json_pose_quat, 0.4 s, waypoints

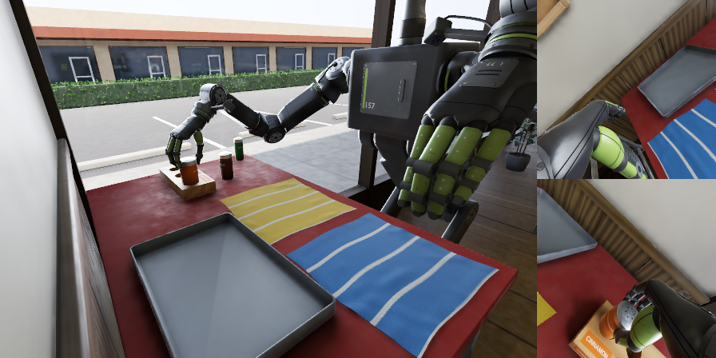R 602 -280 901, 12 3 -99, 96 27 12, 45, tips 15 17 124, 21 77 125, 4 77 126, -12 71 122, -28 73 109. L 474 365 1022, 0 0 -100, -100 0 0, 96, tips 15 12 123, 21 -106 124, 4 -106 125, -13 -107 122, -28 -104 102. Base. Camera 793 508 1158, -47 -79 -38, -85 52 -4
{"right": {"position": [0.602, -0.280, 0.901], "rotation": [0.039, 0.603, 0.795, 0.048], "gripper": 0.045, "thumb": [0.015, 0.017, 0.124], "index": [0.021, 0.077, 0.125], "middle": [0.004, 0.077, 0.126], "ring": [-0.012, 0.071, 0.122], "little": [-0.028, 0.073, 0.109]}, "left": {"position": [0.474, 0.365, 1.022], "rotation": [0.002, 0.707, -0.707, 0.000], "gripper": 0.096, "thumb": [0.015, 0.012, 0.123], "index": [0.021, -0.106, 0.124], "middle": [0.004, -0.106, 0.125], "ring": [-0.013, -0.107, 0.122], "little": [-0.028, -0.104, 0.102]}, "base": [0.000, 0.000, 0.000]}

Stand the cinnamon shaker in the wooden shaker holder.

{"right": {"position": [0.602, -0.280, 0.891], "rotation": [0.036, 0.601, 0.797, 0.049], "gripper": 0.031, "thumb": [0.016, 0.036, 0.120], "index": [0.021, 0.065, 0.123], "middle": [0.004, 0.070, 0.123], "little": [-0.027, 0.073, 0.109]}}
